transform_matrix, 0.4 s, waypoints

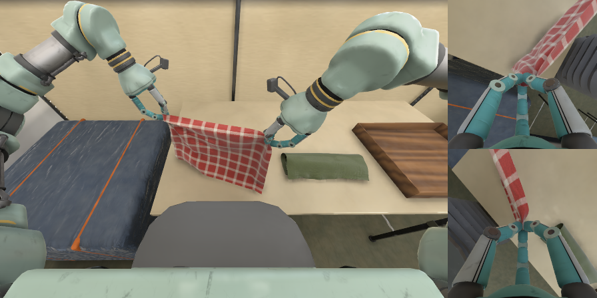R 385 -131 230, 19 33 -93, 38 -89 -24, 3, tips 0 -9 147, 8 5 147, -8 6 147. L 504 196 228, -7 -38 -92, -50 -79 36, 0, tips 0 8 147, 4 -3 148, -11 -6 147. Base. Head 0 50. Camera 103 0 528, 64 0 -77, 0 -100 0
right matrix: 0.907 0.378 0.186 0.385 0.306 -0.894 0.327 -0.131 0.290 -0.239 -0.927 0.230; gripper: 0.003; thumb: 0.000 -0.009 0.147; index: 0.008 0.005 0.147; middle: -0.008 0.006 0.147
left matrix: 0.863 -0.500 -0.066 0.504 -0.486 -0.789 -0.376 0.196 0.136 0.357 -0.924 0.228; gripper: 0.000; thumb: 0.000 0.008 0.147; index: 0.004 -0.003 0.148; middle: -0.011 -0.006 0.147
base: 0.000 0.000 0.000
head: -0.001 0.871

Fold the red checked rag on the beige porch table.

right matrix: 0.882 0.394 0.260 0.471 0.316 -0.902 0.293 -0.164 0.350 -0.176 -0.920 0.171; gripper: 0.000; thumb: 0.000 0.004 0.140; index: -0.008 -0.004 0.137; middle: 0.008 -0.005 0.137
left matrix: 0.854 -0.521 0.009 0.590 -0.474 -0.784 -0.401 0.164 0.216 0.338 -0.916 0.169; gripper: 0.003; thumb: 0.000 -0.007 0.140; index: -0.012 0.007 0.137; middle: 0.007 0.004 0.137
